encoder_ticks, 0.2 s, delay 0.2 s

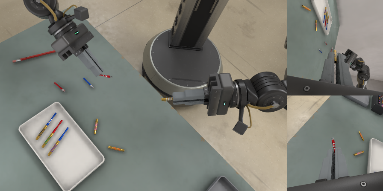R joints 119 80 -121 95 -35 35 -144, 557 -458 93, 51 66 -55, 84 -26 47, 3. L joints 75 -18 -24 31 -64 -5 101, 643 -250 142, 6 -97 -25, -19 -26 95, 6. Torso joints 570. Camera 875 -381 636, -42 9 -90, -4 99 11
3402,2956,669,3124,1648,2441,410,3,2905,1842,1780,2402,1316,1990,3195,6,570

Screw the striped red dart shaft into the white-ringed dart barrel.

3172,2898,693,3145,2168,2332,304,0,2906,1842,1780,2399,1316,1992,3194,0,570
